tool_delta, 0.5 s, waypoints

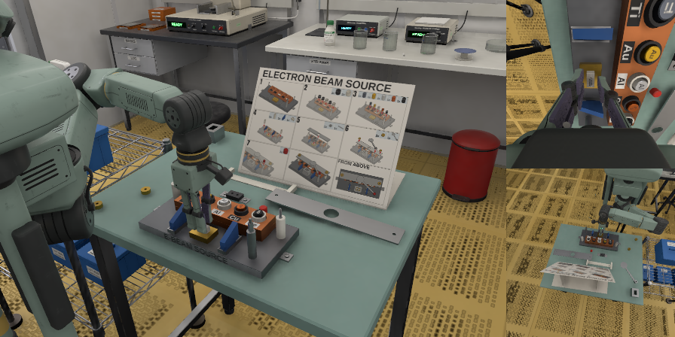R -136 530 738, 0 100 0, 54 0 84, 23. Base. Camera 595, -2 49 87, 100 5 0

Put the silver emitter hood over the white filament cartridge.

R542559465500500501540
